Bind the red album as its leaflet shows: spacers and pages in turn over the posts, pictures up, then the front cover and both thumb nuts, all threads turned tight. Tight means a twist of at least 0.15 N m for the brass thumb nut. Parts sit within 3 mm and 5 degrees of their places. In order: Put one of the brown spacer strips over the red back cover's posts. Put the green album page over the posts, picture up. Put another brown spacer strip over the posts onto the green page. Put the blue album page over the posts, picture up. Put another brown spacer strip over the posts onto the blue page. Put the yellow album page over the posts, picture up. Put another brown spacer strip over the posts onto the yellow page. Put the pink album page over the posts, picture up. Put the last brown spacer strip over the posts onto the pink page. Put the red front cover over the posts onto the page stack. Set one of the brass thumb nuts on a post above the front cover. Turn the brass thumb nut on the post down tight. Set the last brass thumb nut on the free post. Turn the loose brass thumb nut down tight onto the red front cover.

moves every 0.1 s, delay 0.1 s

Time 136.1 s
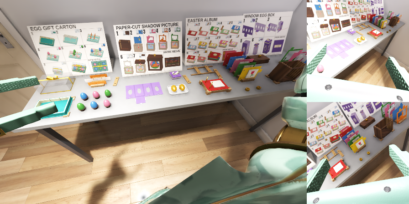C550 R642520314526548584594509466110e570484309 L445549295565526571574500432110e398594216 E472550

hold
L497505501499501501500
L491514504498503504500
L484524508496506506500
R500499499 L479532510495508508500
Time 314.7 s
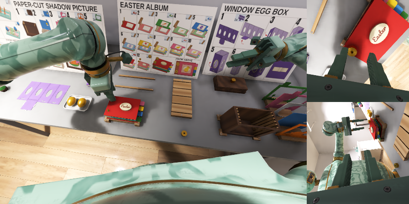C560 R572573329402513483510598515024e634558268 L469596309500600500522500402036e401549284 E493560

L541500482500492500503
L545500480500491500500
L547500478500490499500e540496520
L548499478500490499500e543496518
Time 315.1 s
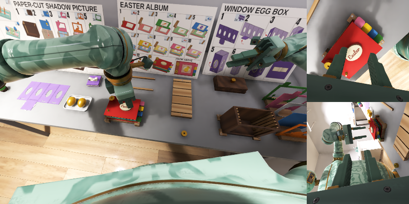C560 R572573329402512483510598515024e634558268 L488596300499600500535501406039e416546293 E493560

L548499479500490499503
L548499479500490499500
L548500478500491499500
L548500479500491499500
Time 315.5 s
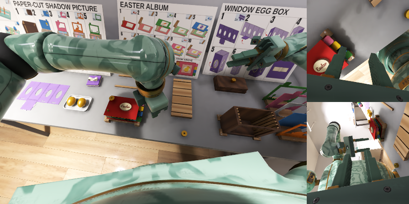C560 R572573329402513483510598515024e634558268 L508595291500600500548500412042e436542299 E493560

L548502479500490499503
L547506479500490499500
L542515481500492499500
L534527485500493499500
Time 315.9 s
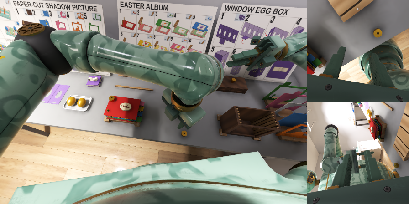C560 R572573329402512483510598515024e634558268 L528599283499600500560501420045e457541298 E493560

L525532489500495499500
L515528493500497499500
L508519496
L503509499e501512498
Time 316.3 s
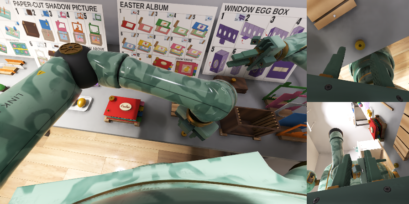C560 R572573329402513483510598515024e634558268 L536610280500600500564500423045e466549296 E493560

hold
hold
hold
hold
L500503500500503500500
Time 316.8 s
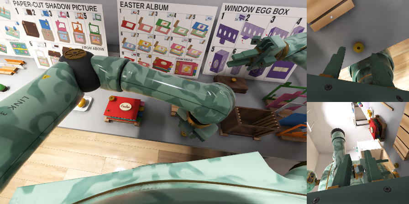C560 R572572329402512483510598515024e634558268 L536611280500600500564500423045e465551295 E493560

L500508499500507500496
L500511499500511500500
L500513499500513500497
L500513499500511500500
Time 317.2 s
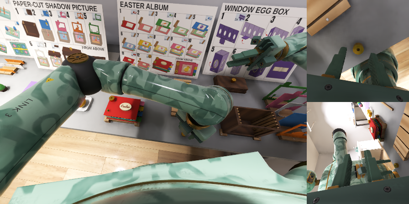C560 R572572329402512483510598515024e634558268 L536614279500600500554500416038e465555295 E493560

L500512498500507500500
L500512499
L500511499
L500507500
